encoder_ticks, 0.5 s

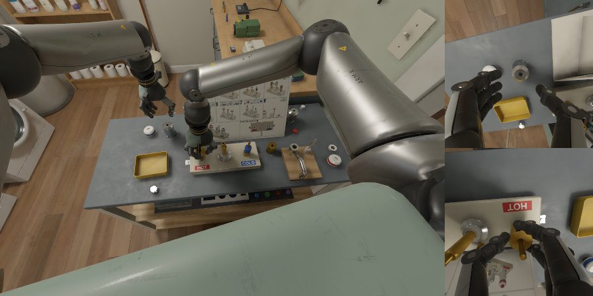R joints 92 18 -107 101 -70 -2 92, 479 -35 80, 1 5 -100, 16 98 5, 35, tips 0 -24 144, 23 0 143, 0 28 147, -23 11 147. L joints 104 1 -131 56 -61 33 -147, 673 82 141, 1 0 -100, -44 -90 0, 58, tips 0 39 145, 23 -37 146, 0 -37 147, -23 -37 146. Torso joints 759. Base. Head -16 58. Camera 124 -20 670, 50 -15 -85, -27 -96 0
3091,2252,829,3200,1249,2024,3096,35,0,-24,144,23,0,143,0,28,147,-23,11,147,3230,2063,555,2689,1356,2422,373,58,0,39,145,23,-37,146,0,-37,147,-23,-37,146,759,0,0,2048,1867,2708

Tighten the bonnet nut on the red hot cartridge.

3090,2252,829,3201,1250,2030,3090,59,0,-38,145,23,33,146,0,37,147,-23,37,146,3229,2062,554,2688,1356,2422,373,58,0,39,145,23,-37,146,0,-37,147,-23,-37,146,759,0,0,2048,1868,2707
